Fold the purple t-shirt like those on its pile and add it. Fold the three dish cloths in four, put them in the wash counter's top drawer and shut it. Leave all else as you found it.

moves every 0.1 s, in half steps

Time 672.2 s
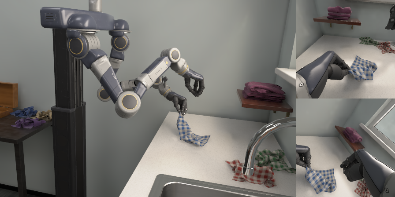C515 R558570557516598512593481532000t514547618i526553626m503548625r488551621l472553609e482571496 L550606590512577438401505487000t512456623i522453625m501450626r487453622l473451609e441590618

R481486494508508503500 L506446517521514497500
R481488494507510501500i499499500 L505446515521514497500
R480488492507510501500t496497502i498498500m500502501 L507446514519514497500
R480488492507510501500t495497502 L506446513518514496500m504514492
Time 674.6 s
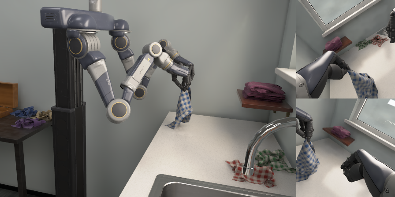C515 R542562551520595526598479502000t512544619i523550626m503550625r488551621l472553609e473579497 L555562601513596476408521532000t509451621i522453624m500446629r487453622l473451609e489587626

hold
Rt497500501i500499500
hold
Ri499499500
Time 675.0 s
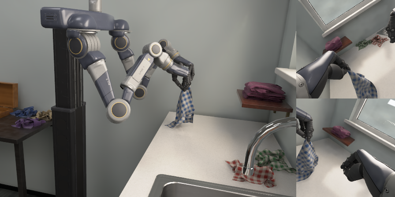C515 R542562551520595526598479502000t512545620i523550626m503551626r488551621l472553609e473579497 L555563601513596476408521532000t509451621i522453624m500446629r487453622l473451609e489587626

hold
hold
hold
hold
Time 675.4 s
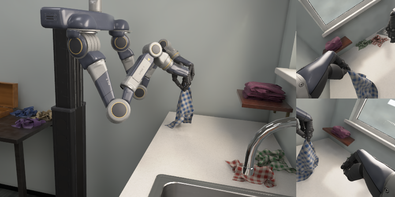C515 R542562551520595526598479502000t511545620i522549625m503551626r488551621l472553609e473579497 L555563601513596476408521532000t509451621i522453624m500446629r487453622l473451609e489587626

hold
Ri500499500
hold
hold
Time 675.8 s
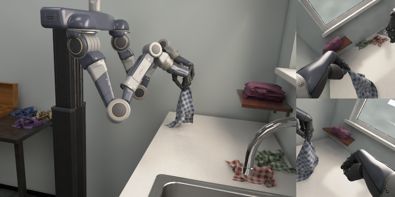C515 R542562551520595526598479502000t511545620i523549625m503551626r488551621l472553609e473579497 L555563601513596476408521532000t509451621i522453624m500446629r487453622l473451609e489587626

hold
Ri499499499
hold
hold
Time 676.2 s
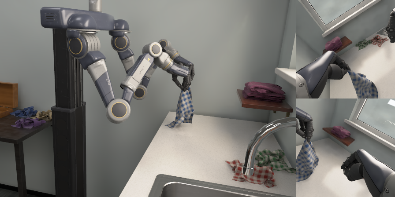C515 R542562551520595526598479502000t511545620i522549625m503551626r488551621l472553609e473579497 L555563601513596476408521532000t509451621i522453624m500446629r487453622l473451609e489587626

Ri499498500
hold
Rt498499499
hold
hold
